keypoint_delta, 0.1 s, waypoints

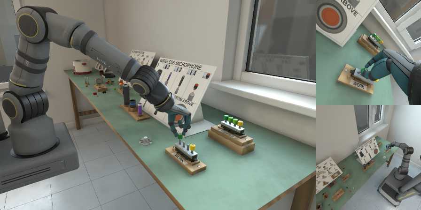R 69 296 575, 4 100 1, 96 -4 29, 4, tips 13 27 104, 13 51 105, 6 37 57. Base. Camera 379, 0 33 94, 100 1 0

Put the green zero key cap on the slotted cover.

R499499501507501499497501500t499504499i501496499m500500500 B500501500
